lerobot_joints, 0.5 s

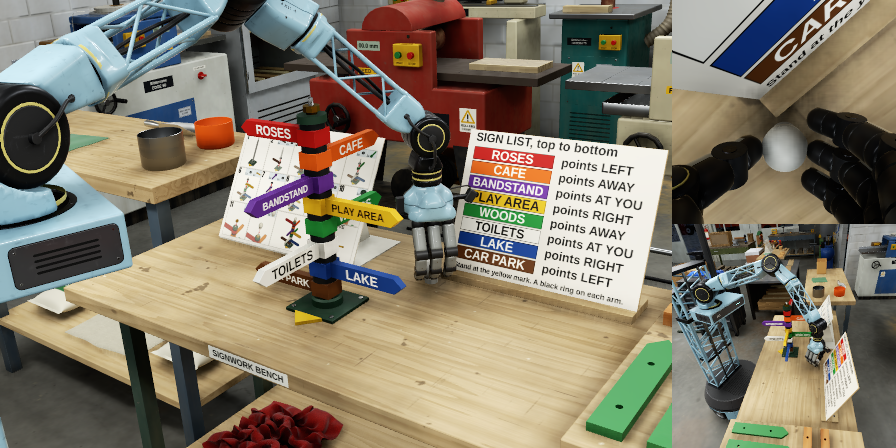R joints -27 70 -33 79 46 45 93, 835 93 42, 0 -1 -100, -42 -91 1, 38, tips 0 -31 176, 30 28 178, 0 30 178, -30 28 178. Torso joints 586. Base. Camera -79 -1100 711, 47 81 -36, 85 -53 -7
{"j1.pos": -26.8, "j2.pos": 70.0, "j3.pos": -33.0, "j4.pos": 78.6, "j5.pos": 45.7, "j6.pos": 45.0, "j7.pos": 93.0, "grip.pos": 25, "thumb_x.pos": 0.0, "thumb_y.pos": -30.7, "thumb_z.pos": 176.0, "index_x.pos": 30.3, "index_y.pos": 27.7, "index_z.pos": 177.7, "middle_x.pos": 0.0, "middle_y.pos": 30.3, "middle_z.pos": 178.4, "ring_x.pos": -30.3, "ring_y.pos": 28.0, "ring_z.pos": 177.6, "t1.pos": 586.0, "forward.pos": 0.0, "left.pos": 0.0, "turn_left.pos": 0.0}

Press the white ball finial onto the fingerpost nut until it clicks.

{"j1.pos": -27.5, "j2.pos": 66.9, "j3.pos": -33.8, "j4.pos": 80.8, "j5.pos": 44.7, "j6.pos": 46.0, "j7.pos": 93.0, "grip.pos": 12, "thumb_x.pos": 0.0, "thumb_y.pos": -3.5, "thumb_z.pos": 165.2, "index_x.pos": 30.3, "index_y.pos": 12.2, "index_z.pos": 173.1, "middle_x.pos": 0.0, "middle_y.pos": 6.1, "middle_z.pos": 170.9, "ring_x.pos": -30.3, "ring_y.pos": 12.5, "ring_z.pos": 173.0, "t1.pos": 586.1, "forward.pos": 0.0, "left.pos": 0.0, "turn_left.pos": 0.0}
